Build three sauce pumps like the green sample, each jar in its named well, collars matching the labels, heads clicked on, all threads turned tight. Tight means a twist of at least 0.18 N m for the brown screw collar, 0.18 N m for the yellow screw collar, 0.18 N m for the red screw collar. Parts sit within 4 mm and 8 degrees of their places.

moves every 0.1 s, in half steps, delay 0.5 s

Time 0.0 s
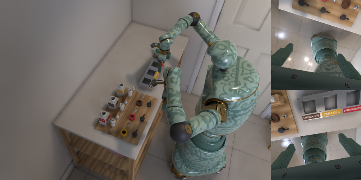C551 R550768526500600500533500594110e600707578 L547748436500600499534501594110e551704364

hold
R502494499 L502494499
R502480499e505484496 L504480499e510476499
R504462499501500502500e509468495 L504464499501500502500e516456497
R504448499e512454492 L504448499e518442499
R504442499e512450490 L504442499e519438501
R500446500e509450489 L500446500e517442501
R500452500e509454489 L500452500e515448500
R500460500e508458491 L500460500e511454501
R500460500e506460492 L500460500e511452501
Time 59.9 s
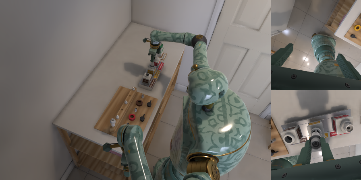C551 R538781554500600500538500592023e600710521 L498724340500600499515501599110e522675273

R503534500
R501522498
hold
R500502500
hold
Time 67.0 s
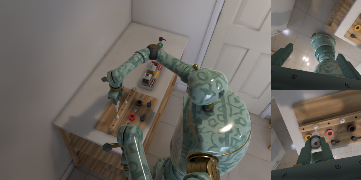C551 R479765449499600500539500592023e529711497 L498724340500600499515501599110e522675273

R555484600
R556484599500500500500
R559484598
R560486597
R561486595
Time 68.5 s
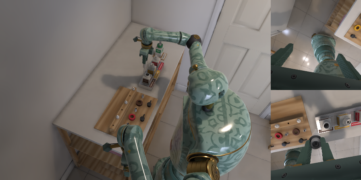C551 R523754524500600499539501592023e592711522 L498724340500600499515501599110e522675273

R500556497
R500530497
hold
hold
hold
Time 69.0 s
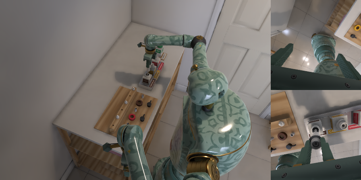C551 R529776532501600500538500592023e600712521 L498724340500600499515501599110e522675273

R500502500
R500510500
R501524498
R501538498
R500546500
R500546500
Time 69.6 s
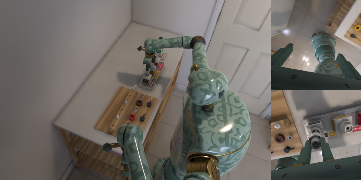C551 R529781532500600500539500592023e599713521 L498724340500600499515501599110e522675273

R500534500
R501522498
R500510500
hold
hold
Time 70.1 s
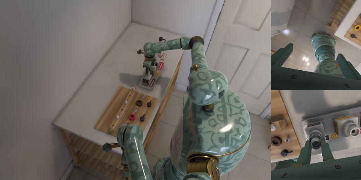C551 R529790532500600500538500592023e597713521 L498724340500600499515501599110e522675273

hold
R501498498500500500539
hold
hold
hold
R500484500500494500500
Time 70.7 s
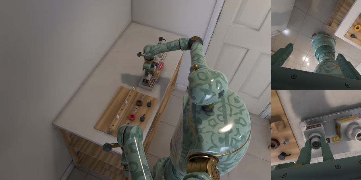C551 R529794532500600500538500592023e595714522 L498724340500600499515501599110e522675273

R500458497500482500500
R492444477500474500500
R480450443500470500500
R471472414500470500500
R466498401500470500500
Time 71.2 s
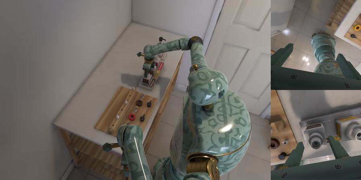C551 R529794532500600500538500592062e595714522 L498724340500600499515501599110e522675273

R463516398500472500500
R463522398500470500500
R463524398500470500500e432506502
R466524398500470500500
R463522398500472500500
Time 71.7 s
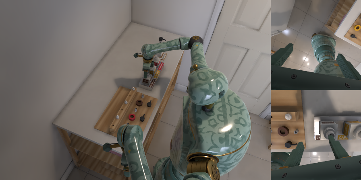C551 R524783519500600500515500599062e595713522 L498724340500600499515501599110e522675273

R467526396498472499500
R463524398499472502500
R463524398499470502500
R465530399500470500500
R467538403500470500500
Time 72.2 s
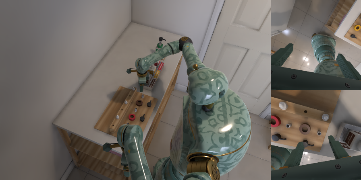C551 R515790492500600501488499599062e580715522 L498724340500600499515501599110e522675273

R472552417499470502500
R478568436499470502500
R487572460500478500500
R495560484500488500500
R500540497
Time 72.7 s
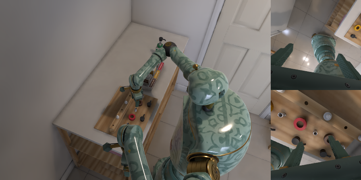C551 R505797466500600501463499593062e556720516 L498724340500600499515501599110e522675273

R502518501499500502500
hold
hold
R500498500
R500506500
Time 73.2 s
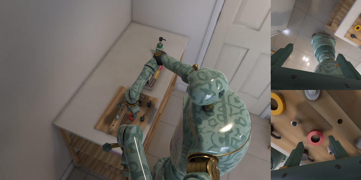C551 R501813454501600501446500584062e543731506 L498724340500600499515501599110e522675273

R501522498
R504530498
R503528500
R501518498
R500508500
hold
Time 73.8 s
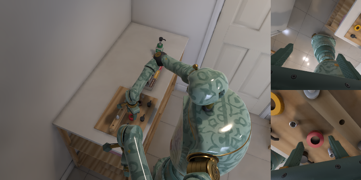C551 R501815454500600500446500584062e543732506 L498724340500600499515501599110e522675273

hold
hold
R500498500500500500472
hold
hold
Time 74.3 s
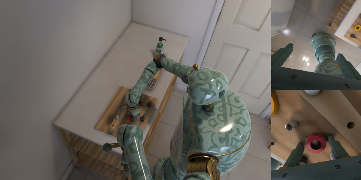C551 R501821454500600500446500584062e543735505 L498724340500600499515501599110e522675273

hold
R502482501
R502454501
R509430519500492500500
R520422547500478500500
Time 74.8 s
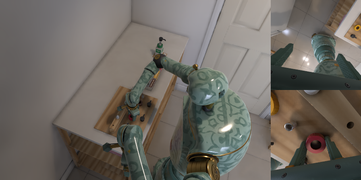C551 R501820454500600500446500584045e543735505 L498724340500600499515501599110e522675273

R530428574500466500500
R535444593500464500500
R540460604501462498500
R542468608501462498500
R540470607501464498500
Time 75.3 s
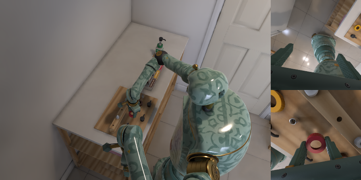C551 R502810457499600500443500582045e545731507 L497724340500600499515501599110e522675273

R540472607500464500500
R540472607500462500500
R542472608500462500500
R540472607500462500500
R540472607503464500500
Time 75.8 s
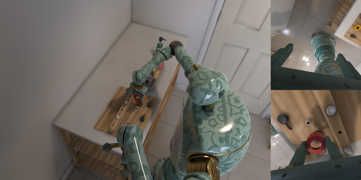C551 R512798482500600500419500559045e566721519 L498724340500600499515501599110e522675273

R540470607503464500500
R542470608502462501500
R540472607500462500500
R540472607500462500500e531500495 Le499500502
R540472607502462501500
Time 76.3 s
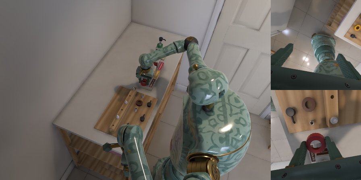C551 R522791509500600499404500530045e588715522 L498724340500600499515501599110e522675273

R539470606502462501500
R540470607503462500500
R540472607503462500500
R540478607503462500500
R540488607503462500500
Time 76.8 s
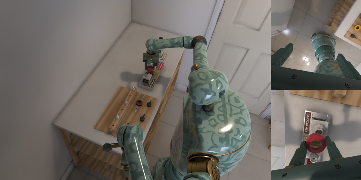C551 R533783537500600499400500497045e600712521 L498724340500600499515501599110e522675273

R535516593503462500500
R523556567503464500500
R511574538503464500500
R505568516503462500500
R502546504503470500500
